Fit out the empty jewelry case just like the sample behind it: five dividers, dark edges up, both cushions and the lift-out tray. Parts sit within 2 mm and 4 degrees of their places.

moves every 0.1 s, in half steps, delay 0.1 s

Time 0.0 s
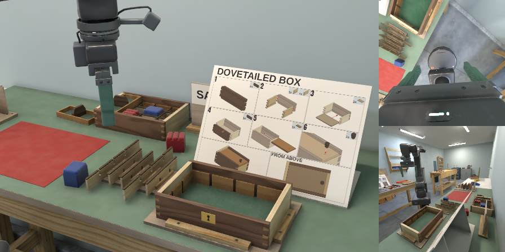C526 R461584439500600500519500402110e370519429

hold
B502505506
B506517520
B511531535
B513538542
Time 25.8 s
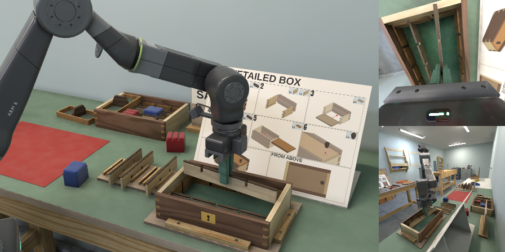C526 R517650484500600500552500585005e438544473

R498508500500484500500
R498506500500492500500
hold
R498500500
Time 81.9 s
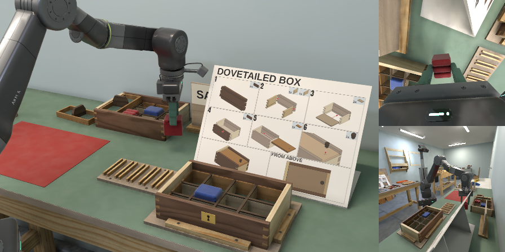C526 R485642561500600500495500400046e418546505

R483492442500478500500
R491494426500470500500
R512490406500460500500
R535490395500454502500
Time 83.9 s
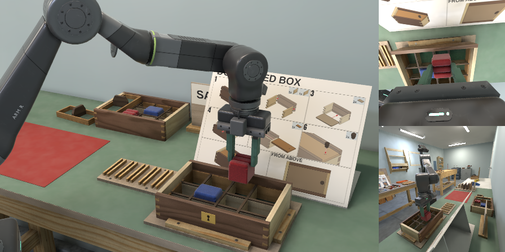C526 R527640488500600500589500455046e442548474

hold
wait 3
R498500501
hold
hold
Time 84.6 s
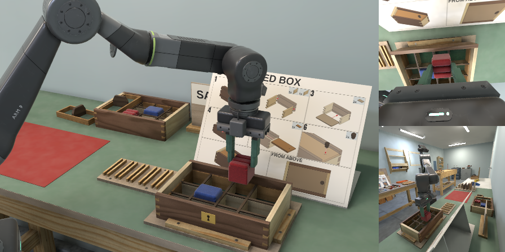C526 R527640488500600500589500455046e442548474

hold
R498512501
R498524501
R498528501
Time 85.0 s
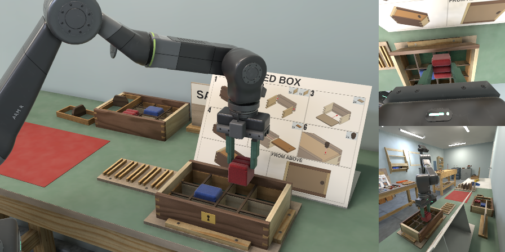C526 R527643488500600500589500455046e442548475

R498526500
R500522500
R498520500
R498526500
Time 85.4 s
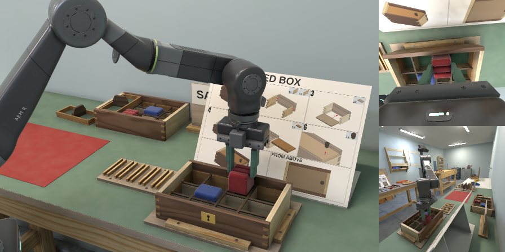C526 R527648488500600500589500455046e444550475

R498532500
R498530500
R498524500
R498516500
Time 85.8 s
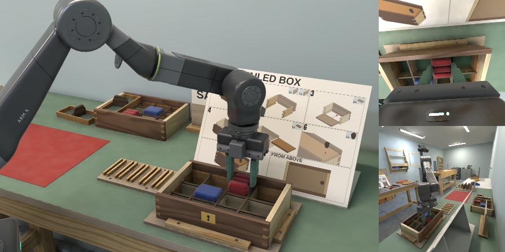C526 R527655488500600500589500455046e446552476

R498512500
hold
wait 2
R498500500500500500513
hold
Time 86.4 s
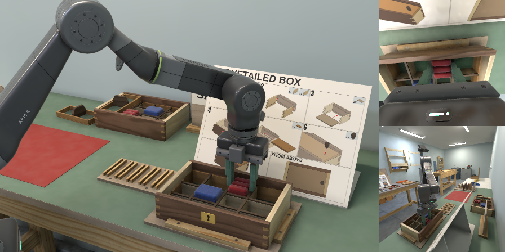C526 R527656488500600500589500455046e447553476

hold
hold
hold
hold
R498490500
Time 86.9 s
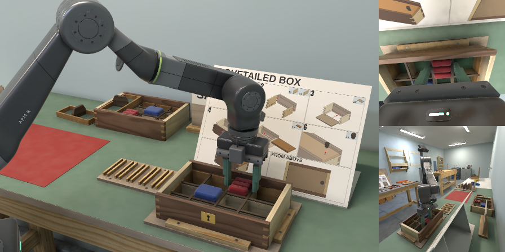C526 R527656488500600500589500455059e447553476

R498480500
R495462503
R489450510
R475454527
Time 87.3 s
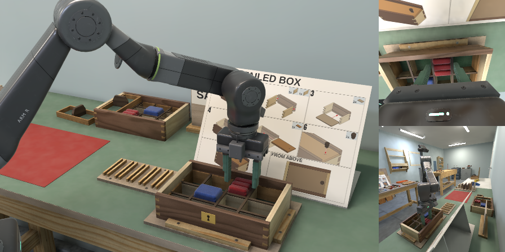C526 R527651489500600500589500455059e444550476

R458470546500502500497
R437486565
R423494582
R417496591500502500500
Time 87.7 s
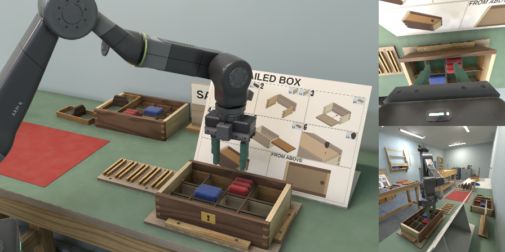C526 R514646503500600500589500454056e435544481

R416496593
R414496593
R415496591502502500496
R415496591
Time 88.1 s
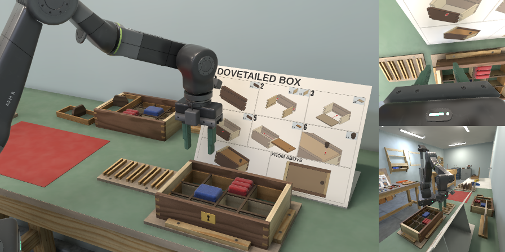C526 R498645521500600500588499453052e423540488

R417496591500502500500
R415496591
R414496593501502502496
R415496591
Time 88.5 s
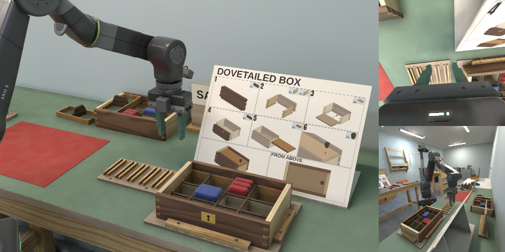C526 R480645541501600499587499452048e414538496

R417496591502502500500
R417496591
R417496591500502500497
R415496591
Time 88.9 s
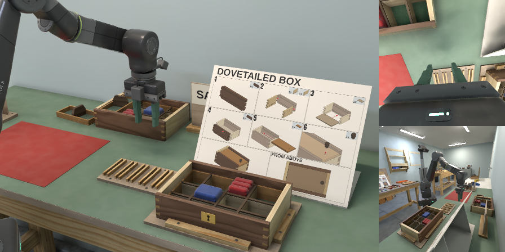C526 R462644561500600500587500450045e405540504

R415496591502502500500
R415494591502502500500
R417496591502502500497
R417496591
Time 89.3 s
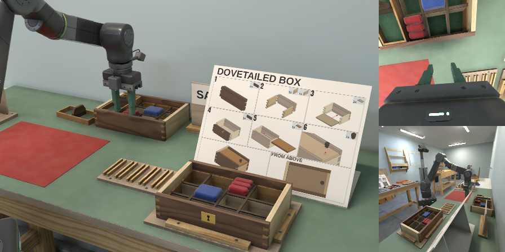C526 R443643581500600500586499449042e397543513

R415496589501502502500
R415496589
R417496591500502500497
R417496591
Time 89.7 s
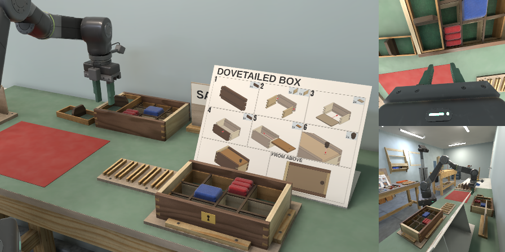C526 R425643601500600500585500448039e389551524

R415496591502502500500
R418498587502502500500
R425504581502502500497
R440522564
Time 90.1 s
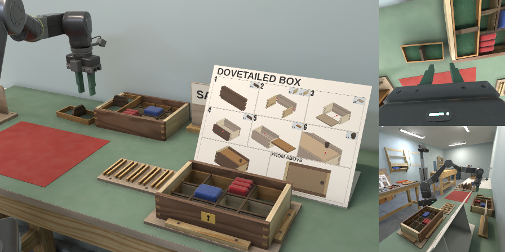C526 R407643621500600500584499446036e381563536

R456538545
R476544525
R489542512
R495530503
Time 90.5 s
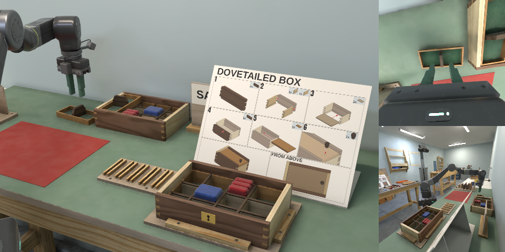C526 R399651630500600500584500446036e378572542

R499518498500500500500
hold
hold
R500498498
